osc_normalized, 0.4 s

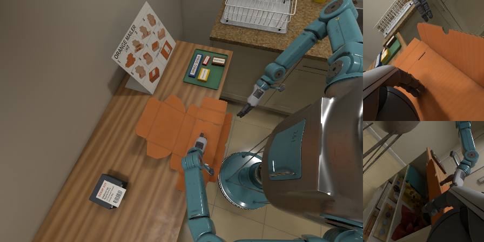R 259 -244 934, 24 14 -96, 29 94 21, 96, tips 16 -11 123, 21 100 126, 4 104 125. L 430 32 916, 8 -2 -100, 2 100 -2, 92, tips 15 7 124, 21 -100 125, 4 -100 126. Base. Camera 399 228 1762, 18 -34 -92, -94 -32 -7

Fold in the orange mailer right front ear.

[0.292, 0.029, -0.026, -0.048, -0.022, 0.150, -1.00, 0.000, 0.000, 0.000, 0.000, 0.000, 0.000, 0.000, 0.000, 0.000, 0.000, 0.000, 0.000, 0.000, 0.000, 0.000, -0.89, 0.000, 0.000, 0.000, 0.000, 0.000, 0.000, 0.000, 0.000, 0.000, 0.000, 0.000, 0.000]
